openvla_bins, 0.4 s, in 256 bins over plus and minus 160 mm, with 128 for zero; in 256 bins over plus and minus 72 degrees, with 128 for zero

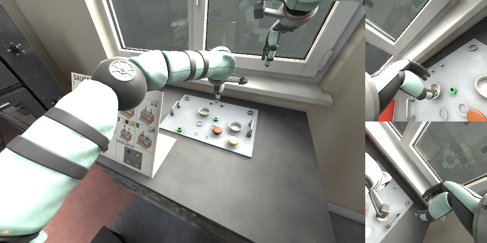R 248 -183 414, 5 73 68, 32 -66 68, 33, tips 13 17 104, 20 62 105, 5 63 105. L 145 -104 597, 5 73 68, -15 68 -72, 34, tips 13 -16 105, 20 -63 105, 5 -63 105. Base. Head 13 31. Camera 483, -5 -73 -68

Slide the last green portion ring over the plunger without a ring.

128 128 128 128 128 128 105 128 128 128 128 128 128 128 128 128 136 174 170 128 119 120 108 128 128 128 128 128 128 128 128 128 128 128 128 128 128
